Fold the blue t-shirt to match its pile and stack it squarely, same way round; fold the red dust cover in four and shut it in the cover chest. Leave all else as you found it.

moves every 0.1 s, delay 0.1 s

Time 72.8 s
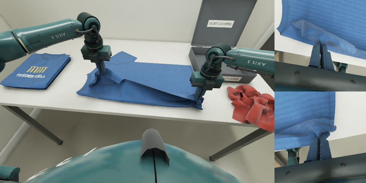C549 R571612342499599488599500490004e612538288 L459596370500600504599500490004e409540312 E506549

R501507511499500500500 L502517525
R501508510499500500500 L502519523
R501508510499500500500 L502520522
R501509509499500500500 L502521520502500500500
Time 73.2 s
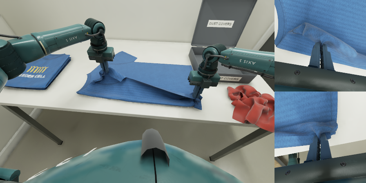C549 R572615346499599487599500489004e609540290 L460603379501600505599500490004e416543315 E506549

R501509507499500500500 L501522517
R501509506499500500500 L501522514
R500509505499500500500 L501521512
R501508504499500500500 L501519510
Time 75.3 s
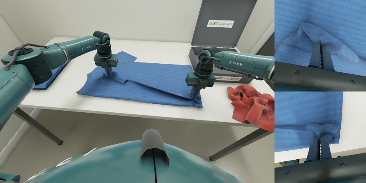C549 R572620349498598483600500490004e604544294 L462616387501600506599500490004e428550318 E506549

R499492493 L499480487498500500500
R499492491501500500500 L499480484498500500500
R500492490 L499480481498500500500
R499493489502500500500 L498480479498500500500
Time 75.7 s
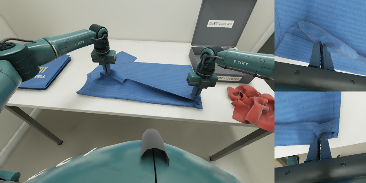C549 R572617346498599483600500490004e607542292 L461608382500600503599500490004e421546317 E506549

R499494488 L498482478497500500500
R499495487501500500500e510492491 L497485476
R499498486502500500500 L497489473
R498499486 L497492471
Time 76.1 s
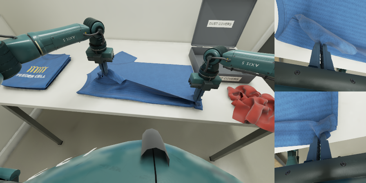C549 R571614341498599486600500490004e611539288 L460600372500600501599500490004e412542313 E506549

R499500485501500500500 L497494468499500500500
R499500485502500500500 L497495467
R498500485 L497497467e481495488
R498500485501500500500 L497500468
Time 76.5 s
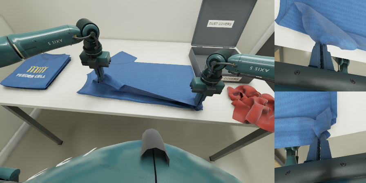C549 R571614334498599489599501490004e616539284 L458597358500600501599500490004e402541308 E506549

R499503484 L497506468
R499505484501500499500 L497511467
R499506486 L497513470
R498506488 L498512476
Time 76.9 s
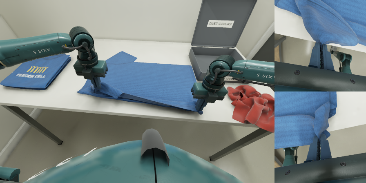C549 R570615327499600490599500490004e619539280 L457599344500600501599500490004e394541302 E506549

R499504493499500501500 L499508487499500500500
R500501499497500501500 L500504498498500500500
R501500506496500500500 L501501510497500500500
R501500510495500500500 L502500518496500500500
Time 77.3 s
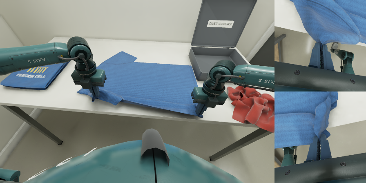C548 R570617324498599489599501490004e620539279 L456603337500600499599500490004e392542300 E506549

R501499511494500501500 L502500523497500500500
R501499512494500501500 L503500526498500500500
R502500512494500500500 L503501525497500501500
R502501511493500500500 L502503524497500501500
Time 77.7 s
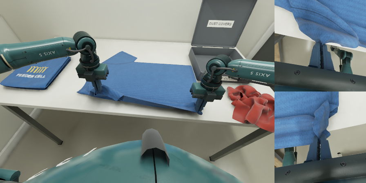C549 R570617329497598480599501490004e616540284 L457603347500600494599500490004e398543305 E506549

R501502510493500500500 L502506524497500501500
R500503510493499500500 L502508524497500500500
R501504510493499501500 L502510522497500500500
R501504509493500501500 L502511521497500501500
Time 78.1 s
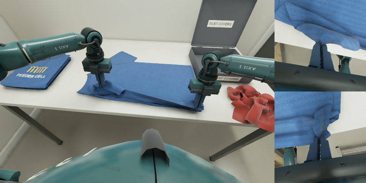C549 R571617334497595470600500490004e610542289 L458605357499599488599500490004e406544310 E506549

R501504509493500500500 L502513520497501501500
R501504509493500500500 L502515518498501500500
R501505507494500500500 L501516516498500500500
R501505506494500501500 L501516514498500501500
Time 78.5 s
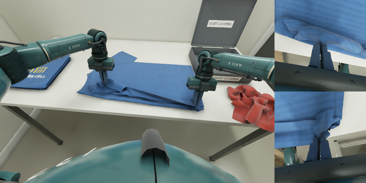C549 R571619338496592460600500490004e602545295 L460611366499599483599500489004e417547315 E506549

R500505505495500501500 L501515512499500501500
R500505503496500500500 L501513510
R500504502 L500512508500500500500
R500503502498500500500 L500510506499500500500
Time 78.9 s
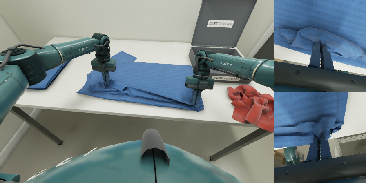C549 R571621340495588453600500490004e596549298 L460617371498598481599500489004e425550317 E506549

R501503502498500500500 L500508504
R500503501 L501507503
R500502500499500500500 L500506502
L500504502
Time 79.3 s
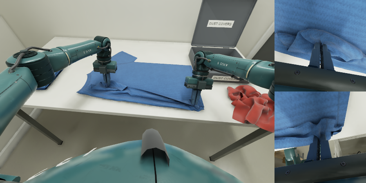C549 R571622341495587451600500490004e593550300 L460621373498598480599500490004e430553318 E506549

hold
hold
hold
R500499501 L500497500
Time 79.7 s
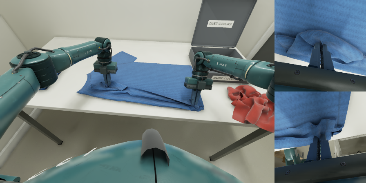C549 R571623341495587450600500490004e593551300 L460622374498598480599500489004e431553318 E506549

R500498501501500500500 L501494499
R500496500503500500500 L502489498501500500500
R501494499504500499500 L503486497
R500493498504500499500 L504482494502500500500
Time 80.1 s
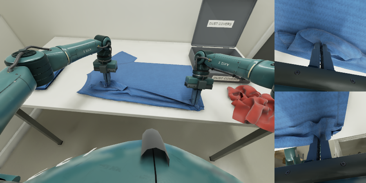C549 R571621341495588453599500490004e594550299 L461619373498598481599500489004e429552318 E506549

R500493498505500500500 L503479491502500500500
R500491497506500500500 L503477489503500500500
R500491496506501499500 L504476486503500499500
R500491495506501499500e515486491 L504476483502500499500
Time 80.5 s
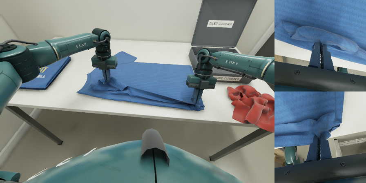C549 R571618340496592460599500490004e600546296 L462610369498599485599501489004e422547317 E506549

R499491494506500499500 L502476481502500499500e478485493
R499490492506500500500 L502475476503500500500e478485492
R499490490507500500500 L502474471503500500500e477488490
R499491488507500499500 L502477467502500499500e476489488
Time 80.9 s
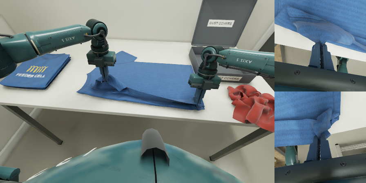C549 R571614336496595469599500489004e607541292 L463598359498600490599501489004e412542313 E506549

R498493486506500499500 L500482465502500499500
R498494488506500500500 L500487466502500499500
R499498487506500500500 L500494466502500500500
R499501487506500499500 L499500465502500500500
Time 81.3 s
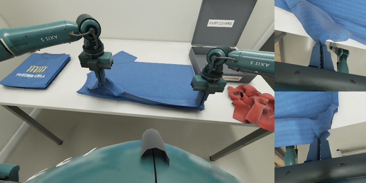C549 R570610331497598479599500489004e614537286 L463591344499600495599500490004e401537308 E506549

R499502486505500499500 L499503465
R499502486505500500500 L498505464501500499500
R499503486505500500500 L498506464
R498503485505499499500 L498508465501500500500
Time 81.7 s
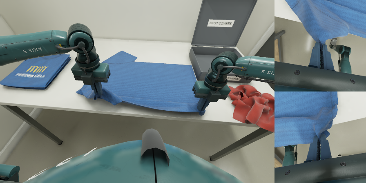C549 R570611325498599487599500489004e619536280 L463592329500600498599500490004e394538302 E506549

R498504486504500499500 L498509467501500500500
R499505488504500500500 L498511470501500500500
R499506488503500500500 L498513471
R499507488503500500500 L498517472
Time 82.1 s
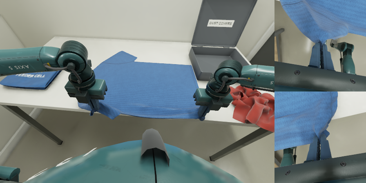C549 R569613319499600494599500490004e623536275 L462597315499600500599501490004e389540298 E506549

R499508489503500500500 L497522474e493506493
R499509489502500500500 L497525476
R499509491502500500500 L498525480
R499509493502500500500 L498523483
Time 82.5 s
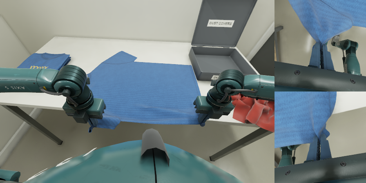C549 R569617314500600497599500489004e625538272 L460606304499600500599501490004e387543295 E506549

R499507494 L498520486
R499505495501500500500e500498500 L499515491
R500504497e500497500 L499510494
R500502499 L500505497
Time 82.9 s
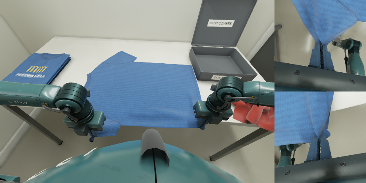C549 R568620311500600500599500489004e625538271 L460614298499600500599500490004e386547293 E506549

hold
L500500500
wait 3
R500499501 L500497502
R500498502 L500494504
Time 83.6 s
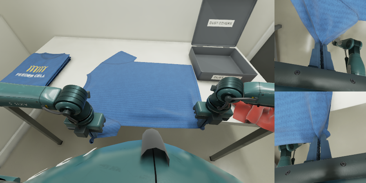C549 R568620311500600500599500489004e625538271 L460615298500600500599500490004e386548293 E506549

R501496503 L501490506
R501495504499500499500 L501487508
R501494505 L501484510
R500493507498500500500 L501482512
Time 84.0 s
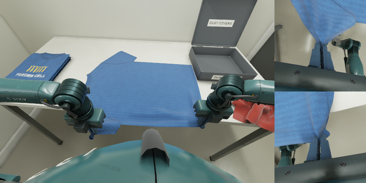C549 R568619313500600499599500489004e625537271 L460611301500600500599500490004e386546294 E506549

R501492508 L502479516
R501492509498500500500 L502478519
R501493510498500500500 L502479521
R501493511498500500500 L502480522501501500500
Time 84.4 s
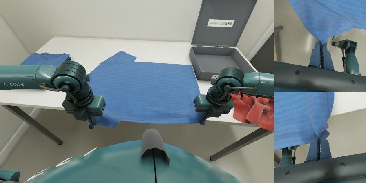C549 R569615316500600496599500489004e624536273 L461602307500600500599500490004e387542295 E506549

R501494511498500500500 L503482523
R501495510497500500500 L503484524e506491507
R501496511497500500500e497498505 L503486525e506490507
R501497512496500500500 L502487527
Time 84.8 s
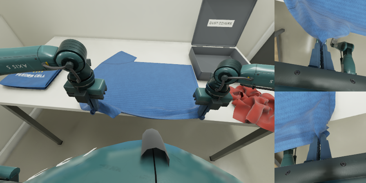C549 R569613321500600493599500489004e622535276 L462594317500600500599500489004e389539298 E506549

R501497512495500500500 L503488529
R501497513496500501500 L503488531
R502498512496500501500 L503490530
R502498513496500500500 L503491531
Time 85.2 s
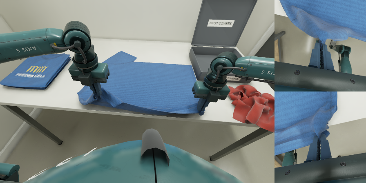C549 R570611326499599487599500489004e619536280 L463588330500600500599500489004e394536302 E506549

R501498512496500500500 L503494531
R501499511496500500500 L503497530
R502500510495500500500 L503500529500500500500
R501502510495500500500 L503504528499500500500
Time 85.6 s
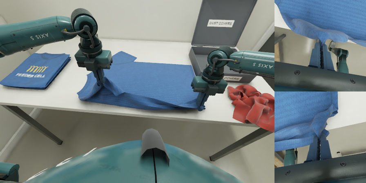C549 R570610332498598479599499489004e614537286 L465585345500600500599500489004e401535308 E506549

R501504509496500500500 L503509528499500500500
R501504508496500501500 L502512528499500500500
R501504508495500501500 L502514526499500500500
R500505508495500500500 L503516526499500501500
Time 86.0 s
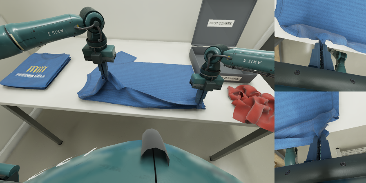C549 R571612335498596473599500489004e610538289 L466589356500600497599500489004e407537311 E506549

R500506507495500500500 L503517525499500501500
R501507506496500500500 L502517523498500500500
R501507506496500500500 L502518522
R501508506496500501500 L502520522499500500500
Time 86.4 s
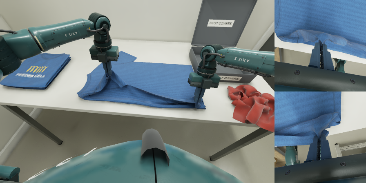C549 R571614339497594466599499490004e605541293 L467596367500600494599500489004e416540315 E506549

R500508505496500501500 L502522520499500501500
R501508504496500500500 L502522517499500501500
R500507504497500500500 L501522514
R500507503498500500500 L500522511500500500500
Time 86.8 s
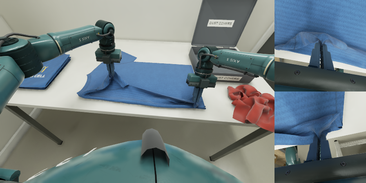C549 R571618341496592460599500489004e600544297 L468605375499600491599500489004e426544318 E506549

R500506502498500500500 L501520508
R500505501 L501517506500500500500
R500504501499500500500 L500514505
R501504501 L500512503499500500500
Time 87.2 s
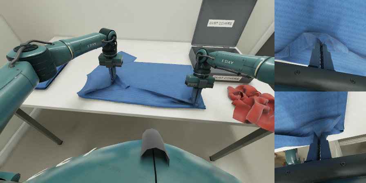C549 R571620342496591458599500489004e597546298 L468614379499600491599500489004e433549319 E506549

L500509502
R500502500 L501506501
hold
R500500500499500500500 L500501500
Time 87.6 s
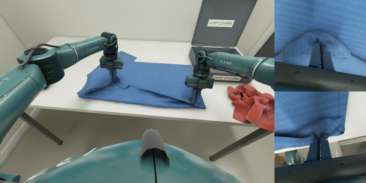C549 R571621342496590457599500489004e596547299 L469619380499599490599500489004e437551319 E506549

hold
hold
hold
R500501501500500500536 L500501500500500500536
